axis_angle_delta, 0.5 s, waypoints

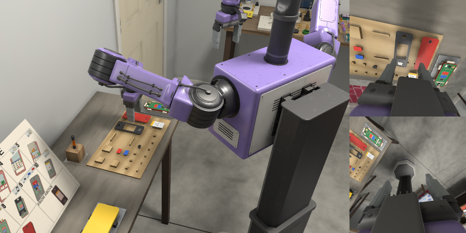R 400 -138 357, 0 0 -100, 0 -100 0, 94. L 521 214 76, 0 0 -100, 61 -79 0, 60. Base. Camera -523 771 962, 64 -47 -61, -57 -82 3

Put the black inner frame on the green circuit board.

right position: 0.0 0.0 0.0
left position: -0.2 2.7 -3.1; rotation: 0.91 0.41 0.08 0.3
base: 0.0 0.0 0.0
